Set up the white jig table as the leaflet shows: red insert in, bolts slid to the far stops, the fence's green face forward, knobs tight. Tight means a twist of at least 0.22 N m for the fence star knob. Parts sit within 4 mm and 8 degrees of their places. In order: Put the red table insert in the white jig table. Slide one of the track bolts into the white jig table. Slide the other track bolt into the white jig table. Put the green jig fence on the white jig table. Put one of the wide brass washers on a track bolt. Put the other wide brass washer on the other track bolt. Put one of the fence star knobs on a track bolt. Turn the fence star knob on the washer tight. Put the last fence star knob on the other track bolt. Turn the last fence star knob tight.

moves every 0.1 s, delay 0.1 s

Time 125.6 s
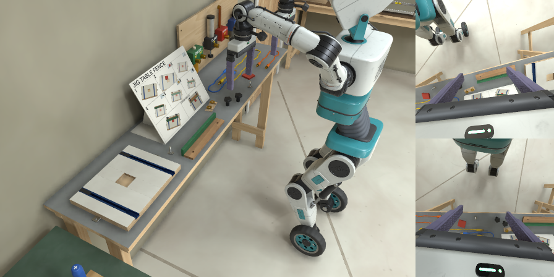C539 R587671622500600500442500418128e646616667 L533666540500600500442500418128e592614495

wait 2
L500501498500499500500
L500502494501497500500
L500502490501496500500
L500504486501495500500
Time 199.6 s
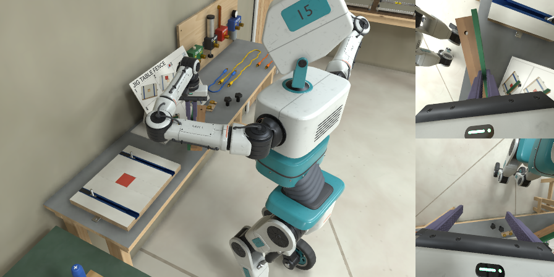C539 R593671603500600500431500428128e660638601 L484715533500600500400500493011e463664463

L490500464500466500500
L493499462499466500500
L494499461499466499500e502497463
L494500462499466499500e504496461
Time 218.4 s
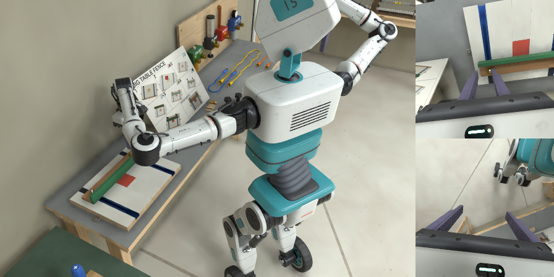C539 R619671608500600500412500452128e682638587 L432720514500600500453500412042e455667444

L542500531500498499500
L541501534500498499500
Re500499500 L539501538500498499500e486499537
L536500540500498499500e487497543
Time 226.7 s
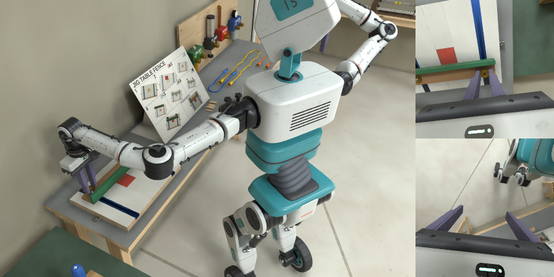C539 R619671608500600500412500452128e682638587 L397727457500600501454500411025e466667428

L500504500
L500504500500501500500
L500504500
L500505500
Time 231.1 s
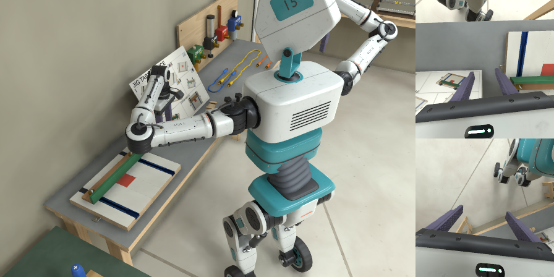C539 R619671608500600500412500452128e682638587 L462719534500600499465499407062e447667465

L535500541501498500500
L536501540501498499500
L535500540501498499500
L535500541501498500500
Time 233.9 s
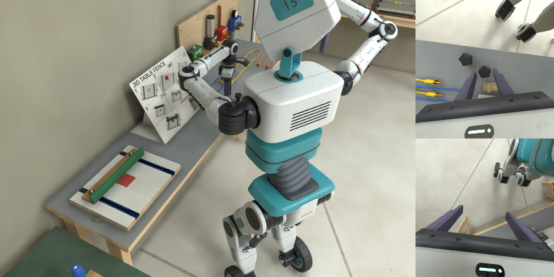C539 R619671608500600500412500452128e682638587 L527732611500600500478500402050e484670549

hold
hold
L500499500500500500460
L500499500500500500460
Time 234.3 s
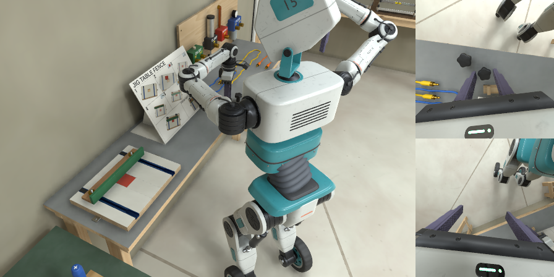C539 R619671608500600500412500452128e682638587 L527734611500600500479500402050e484670549

L500500500500500500460
L500500500500500500460
L500500500500500500490
L500500500500500500490
L500500500500500500490
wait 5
L500486500
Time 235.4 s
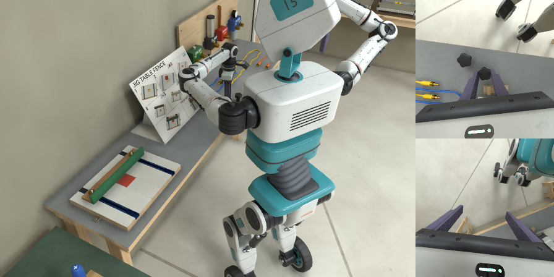C539 R619671608500600500412500452128e682638587 L528734611500600500479500402036e484670549

L499470499
L495458495500498500500
L489455488499494500500e491475494
L478465477499489500500e477480484
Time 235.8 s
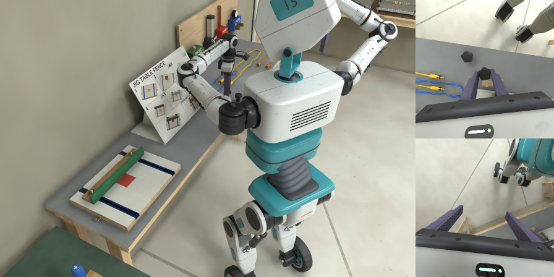C539 R619671608500600500412500452128e682638587 L525717608500600500483500401036e482662548

L469480468500485500500
L463492463500483500500
L462498461499482500500
L462501461498481500500
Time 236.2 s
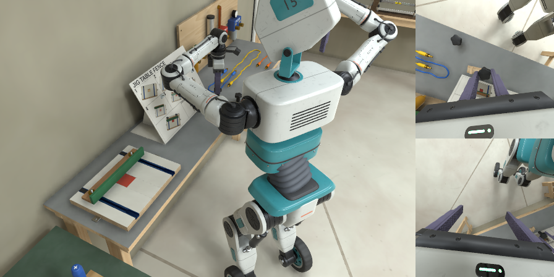C539 R619671608500600500412500452128e682638587 L510712593500600501508501400036e465660534

L462501461498481500500
L462501461499482500500e471501457
L462501460499482500500e474500454
L462500460499481500500e478502453
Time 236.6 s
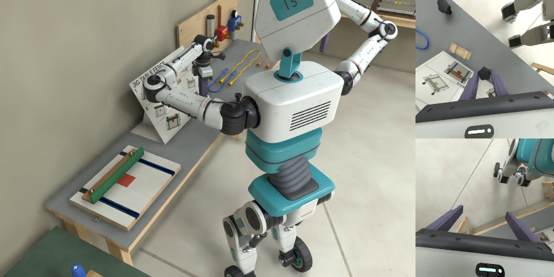C539 R619671608500600500412500452128e682638587 L493712575500600501536501407036e452661514

L463500460499481500500e481502450
L464500460499481500500
L465500459499482500500
L466501458499482500500
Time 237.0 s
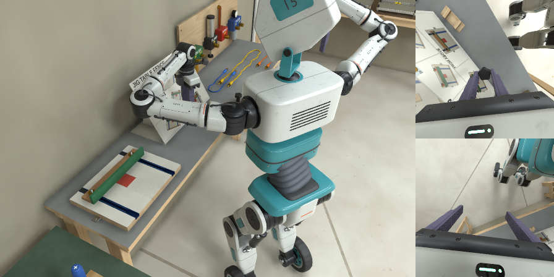C539 R619671608500600500412500452128e682638587 L477712557500600501562501421036e446663491

L467501458499481500500
L468500457499481500500
L467500458499482500500
L465500459499482500500
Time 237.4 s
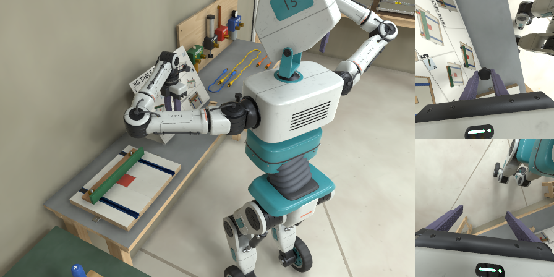C539 R619671608500600500412500452128e682638587 L463712538500600500582500442036e446665467

L463500461499482500500
L460500464500482501500
L457500467500482501500
L456500470499483500500
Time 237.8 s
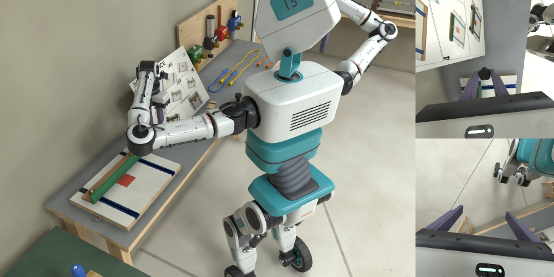C539 R619671608500600500412500452128e682638587 L445712521501600501595500467036e452666449

L455500471499484500500
L456503473500484501500
L462507477500486502500
L477516486499492501500
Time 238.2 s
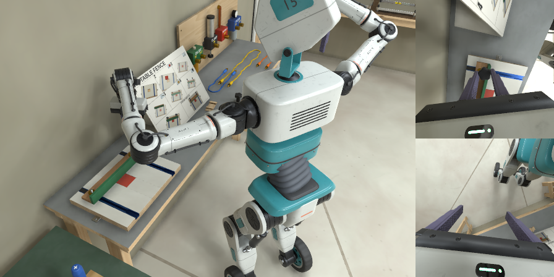C539 R619671608500600500412500452128e682638587 L427713509501600500600499491036e456666443

L492523496
L499516501500500501500
L500505501
hold
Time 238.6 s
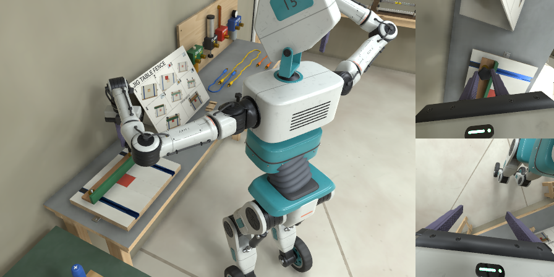C539 R619671608500600500412500452128e682638587 L424720508500600500600500493036e456666441

hold
hold
L501502499
L501504499
L500505500
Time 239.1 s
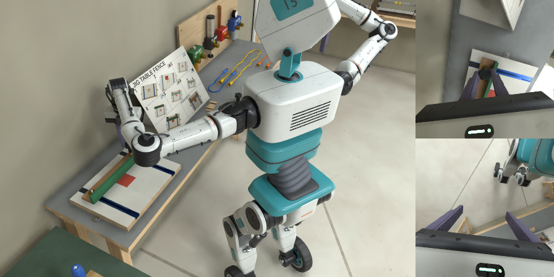C539 R619671608500600500412500452128e682638587 L425721507500600500600500493036e457666441

L500505500
L500505500e499503499
L500504500e499503499
L500502500e499501500
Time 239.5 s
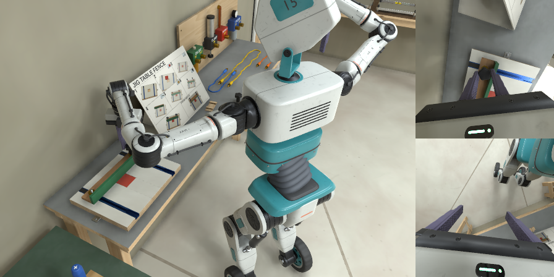C539 R619671608500600500412500452128e682638587 L425723507500600500600500493036e457667441

Le500500499
hold
hold
L500500500500522500500
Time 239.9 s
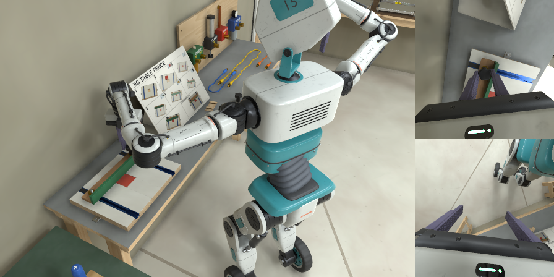C539 R619671608500600500412500452128e682638587 L425723507500600500600500493036e457667441

L500500500500544500500
L500500500500551500500
L500500500500551500500
L501500500500551500500
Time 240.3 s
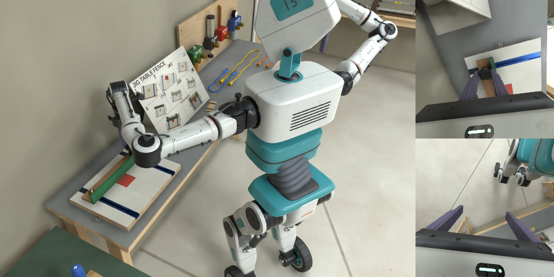C539 R619671608500600500412500452128e682638587 L425723507500600500570500428036e457667440

L501500500500552500500
L500500499499552499500
L500500499499551499500
L500500499499551500500e498502501
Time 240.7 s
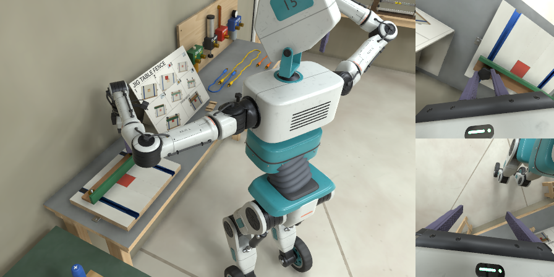C539 R619671608500600500412500452128e682638587 L424723508500600500498500400036e457666441

L501500499500552500500
L500500499499552500500
L500500499499552500500
L500500499499552500500
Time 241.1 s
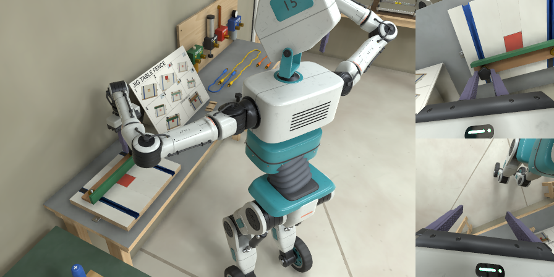C539 R619671608500600500412500452128e682638587 L425723508500600500427500432036e457667441

L500500499500551500500
L500500499500551501500
Re501500500 L499501499499552501500e500503500
L499501499499552501500
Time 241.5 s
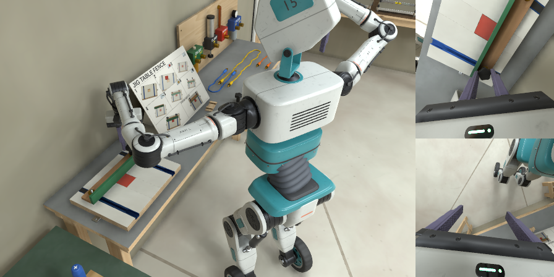C539 R619671608500600500412500452128e682638587 L425723508500600501400500505036e457667440

L499500499499551500500
L499500499499551501500
L499500499500552501500
L499500499500552501500
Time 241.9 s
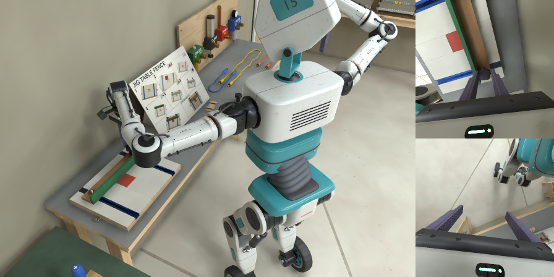C539 R619671608500600500412500452128e682638587 L425723508500600500434500575036e457667440

L498500499500552501500
L498500499500552501500
L498500499500551501500
L499501500500551501500e498502501
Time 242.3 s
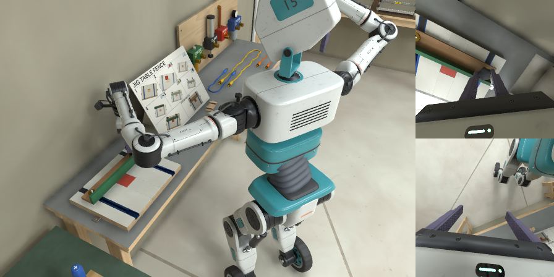C539 R619671608500600500412500452128e682638587 L425723507501600501508499600036e457667440

L499501500500551501500
L499500500500552501500
L499500500500548501500
L499500500500530500500
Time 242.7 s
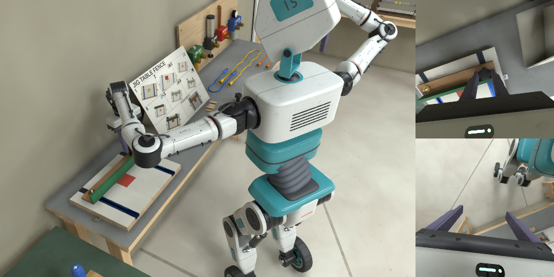C539 R619671608500600500412500452128e682638587 L425723507500600500575500566036e457667440

hold
hold
L500500500500500501500
hold
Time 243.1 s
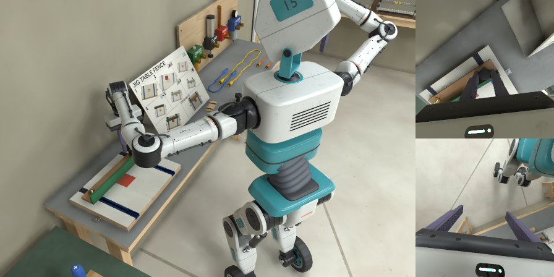C539 R619671608500600500412500452128e682638587 L425723507500600500581499559036e457667440

hold
L499501500500500500510
hold
hold
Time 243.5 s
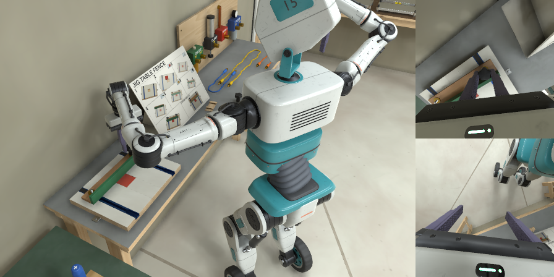C539 R619671608500600500412500452128e682638587 L425723507500600500581499559041e457667440

L500500500
L501500500500496500500
L500500500500478500500
L500500500500458500500
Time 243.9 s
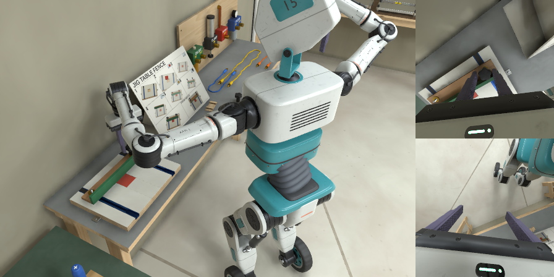C539 R619671608500600500412500452128e682638587 L425724507500600500571500570046e457667440

L500500500500449500500
L500500500500448500500
Re501500500 L500500501500448500500e499503501
L500500501500448500500
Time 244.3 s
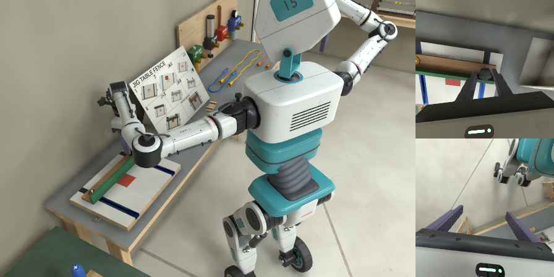C539 R619671608500600500412500452128e682638587 L425724507500600500500500600046e457667440

L500499501500448500500
L500500499499448500500
L500500500499448500500
L500500500500448500500
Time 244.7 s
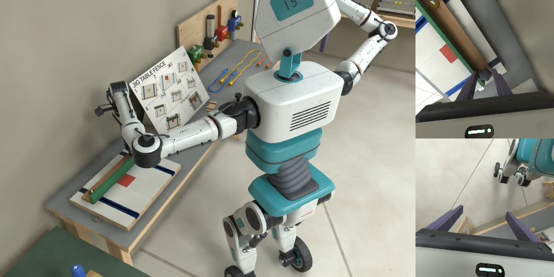C539 R619671608500600500412500452128e682638587 L425723508500600500428500569046e457667441

L500500500500448500500
L500500500500447500500
L500500500500447500500
L500500500500448500500e499502500
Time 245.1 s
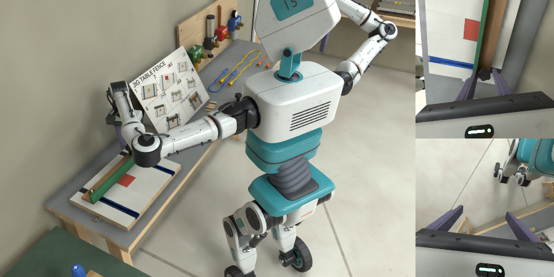C539 R619671608500600500412500452128e682638587 L425723508500600500400500495046e457667441

L500500500500448500500
L500500501500448500500
L500500500500448500500
L500500500500448500500
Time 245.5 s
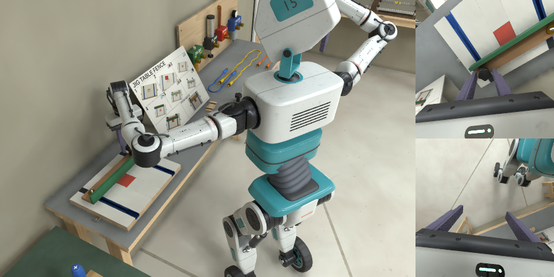C539 R619671608500600500412500452128e682638587 L425723508500600499434499425046e457667441

L500500500501448500500
L500500500501448500500
L500500500500448500500
Re500500501 L500500501500448500500e499503501
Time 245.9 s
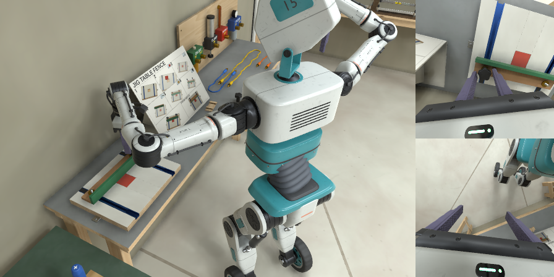C539 R619671608500600500412500452128e682638587 L425723508500600500509500400046e457666441

L500500501500448500500
L500500500500448500500
L501501499500447499500
L500500500501447500500
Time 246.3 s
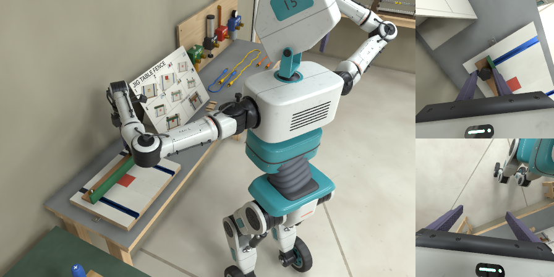C539 R619671608500600500412500452128e682638587 L425724508500600500578500438046e457667441

L500500500500448500500
L500500500500452500500
L500500501500470500500
hold
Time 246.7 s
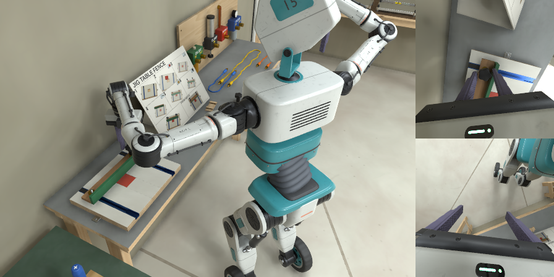C539 R619671608500600500412500452128e682638587 L425724508500600500600500499046e457667441

hold
L500500500500500500460
L500500500500500500460
L500500500500500500460
L500500500500500500460
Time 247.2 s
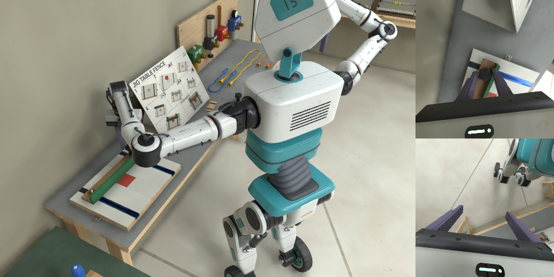C539 R619671608500600500412500452128e682638587 L425724508500600500600500500037e457667441

L500500500500500500490
L500500500500500500490
L500500500500500500490
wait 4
L500500500500523500500
L500500500500545500500
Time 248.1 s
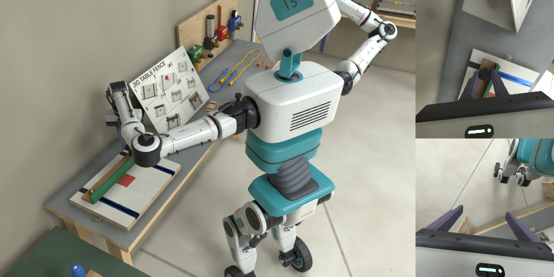C539 R619671608500600500412500452128e682638587 L425724508500600500599500486036e457667441

L500500500500552500500
L499500500500552500500e499502500
L499500500500552500500
L499500500500553500500
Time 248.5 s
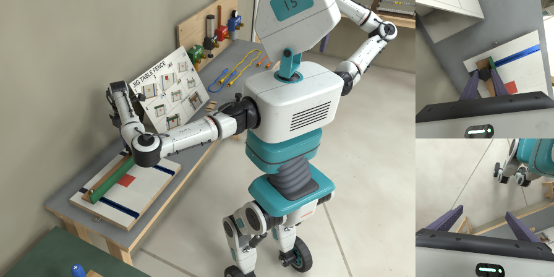C539 R619671608500600500412500452128e682639587 L425724508501600500559499419036e456667441

L500500500500553501500
L500500500501552501500
L499499500501552500500
L499499500500552500500
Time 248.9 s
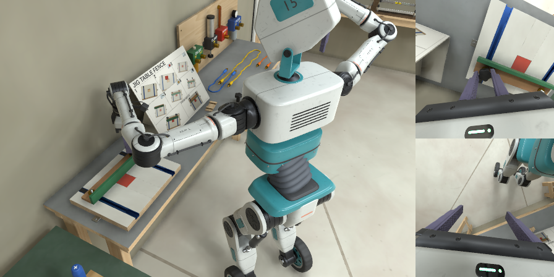C539 R619671608500600500412500452128e682638587 L425724508501600500482500402036e457667441

Re500500501 L499500501500553501500e499503501
L500500501500553501500
L500499501500552500500
L500500501501552500500
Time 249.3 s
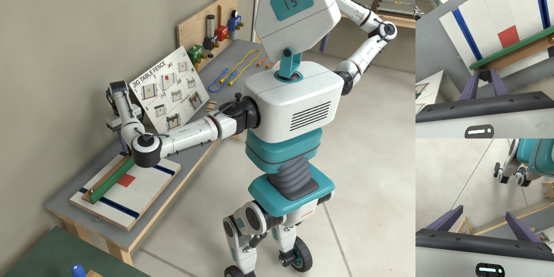C539 R619671608500600500412500452128e682639587 L425724508500600499416500445036e456667441

L500500501501553500500
L500500501501553500500
L500500501501552500500
L500500501501552500500
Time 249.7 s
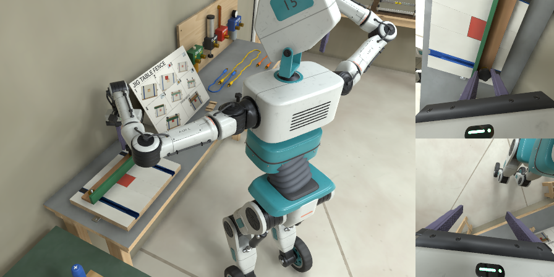C539 R619671608500600500412500452128e682639587 L424724508500600499403500523036e456667441

L500500501501553500500
L501500501501553500500
L501499501501552500500e499502499
L501499501501552500500
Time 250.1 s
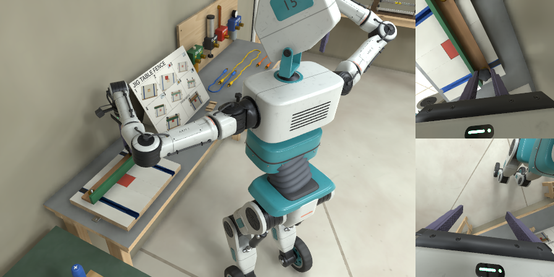C539 R619671608500600500412500452128e682639587 L424724508500600500449500586036e457667441

L501499501500552500500
L501500501500553499500
L501500500501553499500
L501499500501552499500
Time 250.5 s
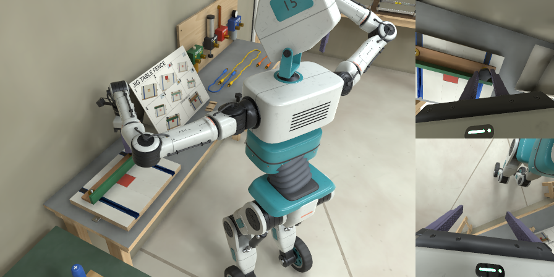C539 R619671608500600500412500452128e682639587 L424724508500600500528500596036e457667441

L501499500500552500500
L500499500500549500500
L500499500500530499500
L500499500500510500500
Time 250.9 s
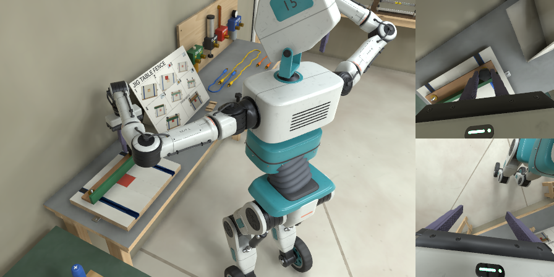C539 R619671608500600500412500452128e682639587 L424724508500600500581500559036e457667441

hold
hold
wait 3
L500498499
hold
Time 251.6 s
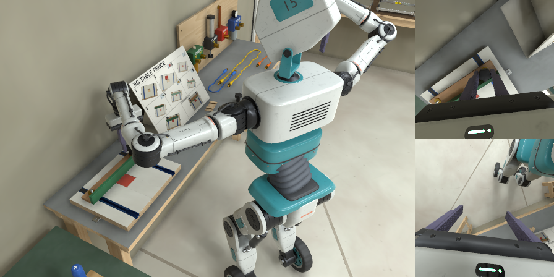C539 R619671608500600500412500452128e682639587 L425724508500600500581500558036e457667441

L500498499500500500500
hold
hold
L500498500500500500510
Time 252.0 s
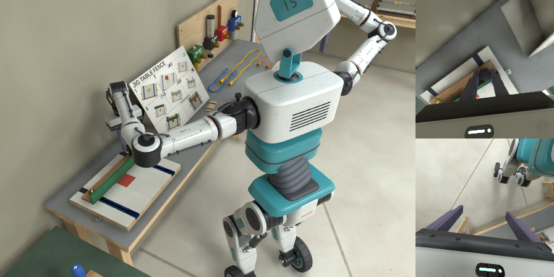C539 R619671608500600500412500452128e682639587 L424724508500600501581500558036e457666440

hold
hold
hold
hold
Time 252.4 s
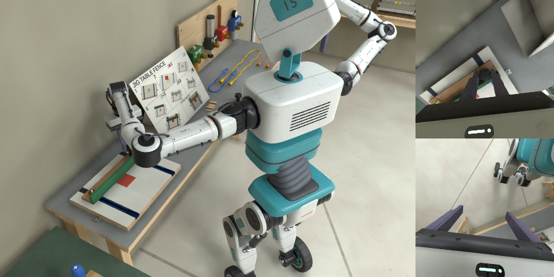C539 R619671608500600500412500452128e682639587 L424723508500600501581499558046e457666440

hold
L500501500499488500500
L500501500499467500500
L501500499500452500500
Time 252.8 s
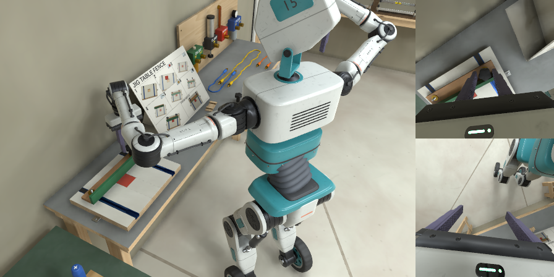C539 R619671608500600500412500452128e682639587 L424723508500600500565500576046e457666441

L501500499500448500500
L500500500500448500500
L500500501500448500500
L500500500500448500500
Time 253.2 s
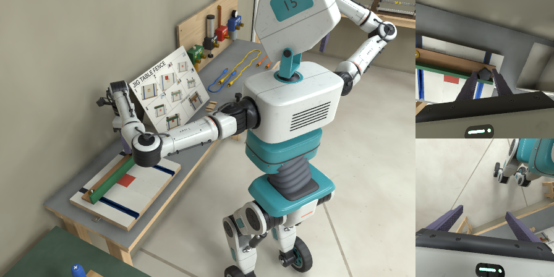C539 R619671608500600500412500452128e682639587 L425723508500600500491500600046e457666441

L500500500500448500500
L500500500500447500500
L500500500500448500500
L500500500500448500500
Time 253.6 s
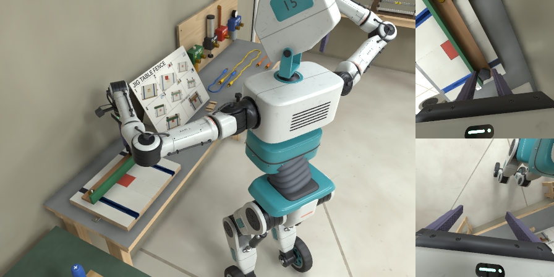C539 R619671608500600500412500452128e682639587 L425723508500600500422500562046e457666440

L500500500500448500500e499502501
Re501497497 L500500500500448500500
L500500500500448500500
L500500499500448500500
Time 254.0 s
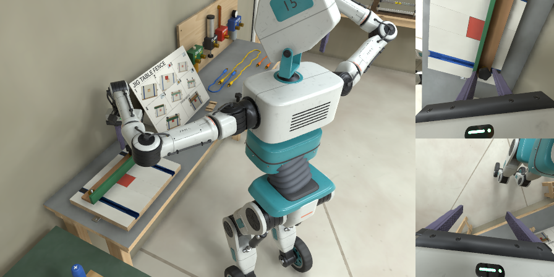C539 R619671608500600500412500452128e682638586 L425723508499600500401499486046e457666441

L500500499500447499500e499502500
L501500500500447499500
L501500501500448500500
L500500500500448500500
